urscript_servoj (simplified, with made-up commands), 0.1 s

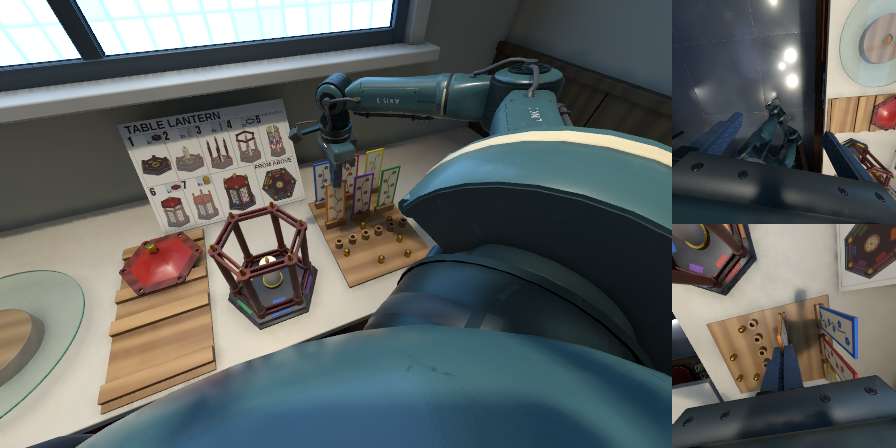R joints 79 77 -88 94 -93 82 -46, 427 -457 952, 0 0 -100, 89 -45 0, 3. L joints 146 77 -111 122 -61 112 -87, 299 332 1199, -1 0 -100, 70 -71 0, 110. Torso joints 445. Base. Head -49 48. Camera 81 -60 1372, 44 -51 -74, -76 -66 0
right: servoj([1.3871, 1.3427, -1.5423, 1.6436, -1.6256, 1.4268, -0.7953])
right: rq_move(249)
left: servoj([2.5434, 1.3478, -1.9378, 2.1352, -1.0600, 1.9486, -1.5160])
left: rq_move(0)
set_torso([0.445])
set_base([0.000, 0.000, 0.0000])
set_head([-0.8564, 0.8321])

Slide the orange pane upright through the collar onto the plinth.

right: servoj([1.4226, 1.3468, -1.5515, 1.6502, -1.6158, 1.4515, -0.7938])
right: rq_move(255)
left: servoj([2.5432, 1.3496, -1.9381, 2.1368, -1.0610, 1.9483, -1.5162])
set_base([0.000, 0.000, 0.0001])
set_head([-0.8549, 0.8317])
